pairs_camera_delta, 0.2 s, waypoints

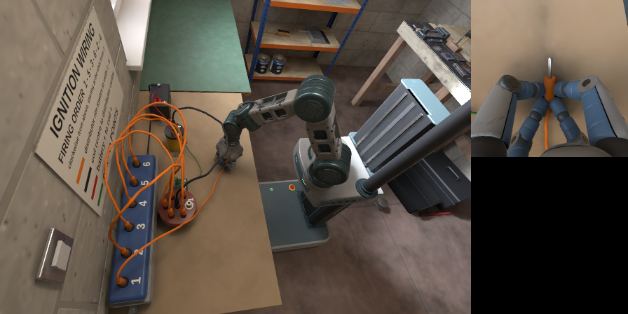R -39 24 1037, -14 54 83, 42 79 -45, 14, tips 0 -19 155, 20 0 156, 0 14 157, -14 0 157. Base. Camera 1715, 14 -54 -83

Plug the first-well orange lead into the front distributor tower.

position x=+4 y=-16 z=-25 rotation rx=+0.1 ry=+0.2 rz=+0.0 grip=-14 thumb thumb_x=+0 thumb_y=+19 thumb_z=-10 index index_x=-29 index_y=+0 index_z=-18 middle middle_x=+0 middle_y=-31 middle_z=-21 ring ring_x=+31 ring_y=+0 ring_z=-21 | base forward=+0 left=+0 turn_left=+0.0
